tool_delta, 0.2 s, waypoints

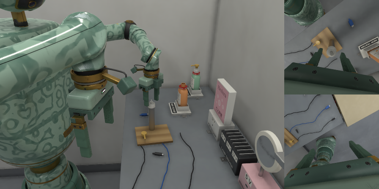R -106 293 388, 0 100 0, -25 0 -97, 110. L 27 468 849, -1 100 0, 68 0 73, 58. Base. Camera 637, -1 46 89, 100 3 0

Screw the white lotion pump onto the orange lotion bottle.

R500500500 L500500514500500500500 B500500500
